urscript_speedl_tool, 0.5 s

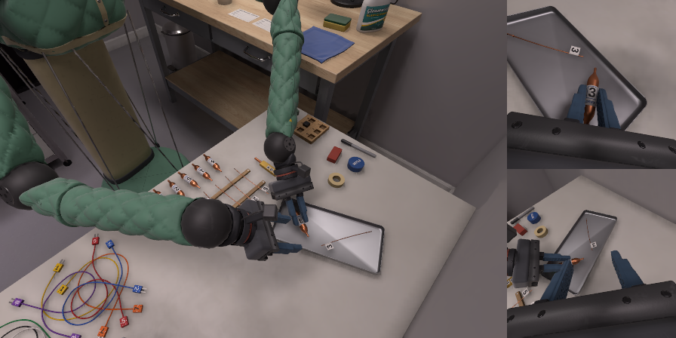R 68 566 275, 76 62 20, 25 0 -97, 60. L 116 694 380, 26 63 -73, -94 0 -34, 18. Camera 717, -2 78 63, 100 2 0

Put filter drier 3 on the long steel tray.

speedl(in_tool([0.000, 0.000, 0.000, 0.00, 0.00, 0.00]), a=5) # right
rq_move(115) # right
speedl(in_tool([-0.001, -0.001, 0.000, 0.00, 0.01, 0.00]), a=5) # left
rq_move(172) # left
